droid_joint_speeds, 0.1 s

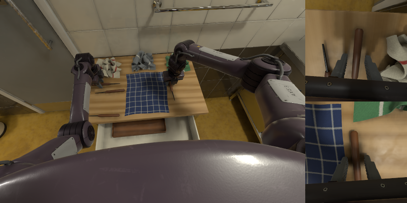R joints 68 30 -87 69 -67 -20 121, 581 -169 144, 17 0 -98, 6 -100 1, 34. L joints 32 2 4 61 -3 -88 84, 627 263 142, 8 0 -100, 99 -7 8, 36. Torso joints 770. Base. Camera 122 -7 787, 47 -5 -88, -11 -99 0

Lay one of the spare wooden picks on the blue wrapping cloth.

[-0.02, -0.07, -0.02, -0.08, -0.01, -0.04, 0.03, 0.69, 0.01, 0.00, 0.00, -0.04, 0.00, 0.04, 0.00, 0.67, 0.000, 0.000, 0.000, 0.00]
